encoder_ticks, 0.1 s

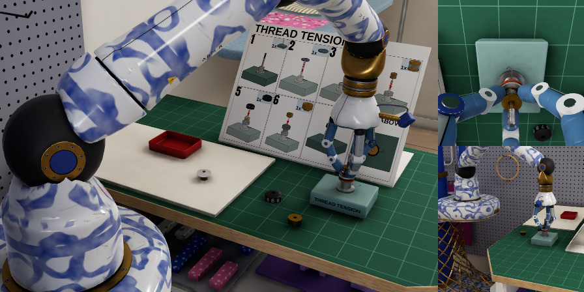R joints 36 52 26 74 -23 59 -157, 591 -208 79, 0 0 -100, -87 50 0, 17, tips 0 -15 147, 15 8 147, -14 8 147. Torso joints 444. Base. Camera -349 -438 551, 80 43 -42, 49 -87 2
2459,2637,2338,2889,1782,2722,256,17,0,-15,147,15,8,147,-14,8,147,444,0,0,2048

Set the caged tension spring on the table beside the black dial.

2460,2630,2341,2887,1784,2731,255,2,0,-12,144,8,4,144,-7,4,143,444,0,0,2048
